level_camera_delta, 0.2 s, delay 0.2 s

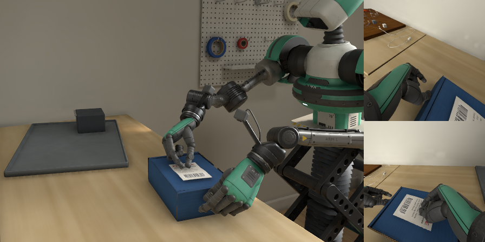R 11 347 857, 25 76 -60, -92 0 -38, 0, tips 16 38 123, 16 56 124, 6 43 70, -10 41 62, -21 40 56. L 59 376 707, -64 69 33, 30 -17 94, 13, tips 15 -28 124, 15 -68 125, 7 -44 74, -10 -40 66, -22 -39 60. Base. Camera 430, 0 26 97, 100 -1 0

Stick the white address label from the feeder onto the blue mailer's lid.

R515508466501500500502t499496501i499503500m500500501r500499502l500500501 L499501500500500500502t500502500i500500500m500500500r500500499l500500500 B500500500
